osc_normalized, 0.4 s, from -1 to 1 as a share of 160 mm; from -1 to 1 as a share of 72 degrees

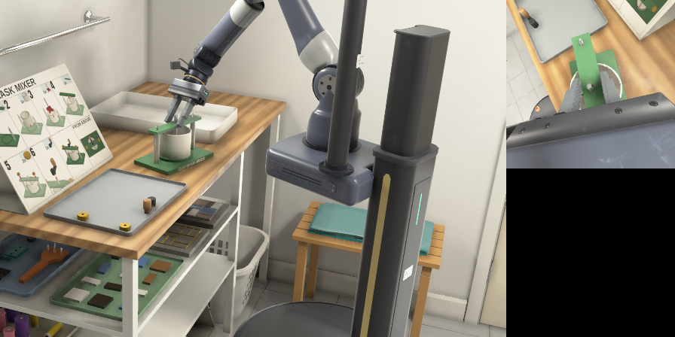R 459 219 126, -7 64 -77, 99 11 0, 34. Base. Camera -926 1540 769, 59 -72 -38, -76 -65 7

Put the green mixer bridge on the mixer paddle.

[-0.003, 0.000, -0.026, 0.000, 0.000, 0.000, 0.60, 0.000, 0.000, 0.000]
